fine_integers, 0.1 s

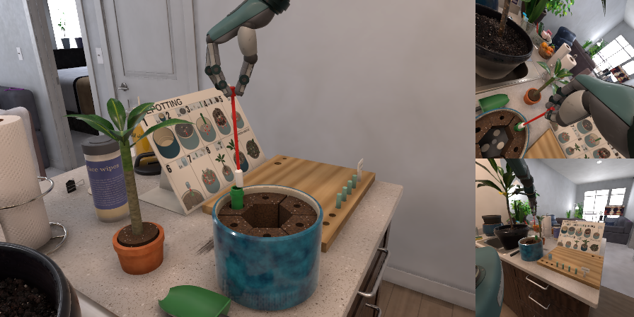R 419 487 1263, 0 0 -100, 61 79 0, 3, tips 15 36 124, 24 53 125, 6 55 125. Base. Camera -84 759 1358, 82 -45 -36, -49 -87 -3
41919,48717,126323,10171,29719,-30,299,1486,3634,12414,2406,5330,12525,597,5536,12524,0,0,0

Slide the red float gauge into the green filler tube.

41920,48712,126327,10167,29733,-24,0,1486,3934,12314,2306,5130,12425,587,5260,12373,-3,1,4
